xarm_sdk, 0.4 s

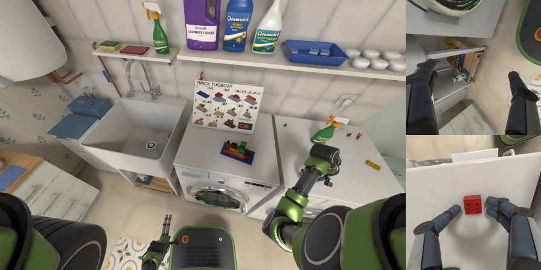R 387 -562 875, -1 0 -100, 22 98 0, 46, tips 0 -32 145, 12 31 146, -12 31 146. L 202 220 512, 72 0 -69, -69 0 -72, 126, tips 0 75 145, 12 -74 147, -12 -74 147. Base. Head 0 52. Camera 107 -1 1595, 62 0 -78, 0 -100 0
right.set_servo_cartesian([386.9, -562.0, 875.4, -179.9, -0.3, 167.3])
right.set_gripper_position(311)
right.move_thumb(0.0, -32.0, 145.2)
right.move_index(11.5, 31.2, 146.1)
right.move_middle(-11.5, 31.2, 146.1)
left.set_servo_cartesian([202.1, 219.7, 511.8, -134.0, 0.2, -90.0])
left.set_gripper_position(850)
left.move_thumb(0.0, 75.1, 145.5)
left.move_index(11.5, -74.1, 146.5)
left.move_middle(-11.5, -74.1, 146.5)
base.move(0.0, 0.0, 0.0)
head.move(0.1, 51.5)

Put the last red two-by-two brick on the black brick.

right.set_servo_cartesian([386.9, -562.1, 875.5, -179.9, -0.3, 167.3])
right.set_gripper_position(129)
right.move_thumb(0.0, -16.2, 145.3)
right.move_index(11.5, 17.3, 146.1)
right.move_middle(-11.5, 17.3, 146.1)
left.set_servo_cartesian([202.2, 219.8, 511.7, -134.0, 0.1, -90.0])
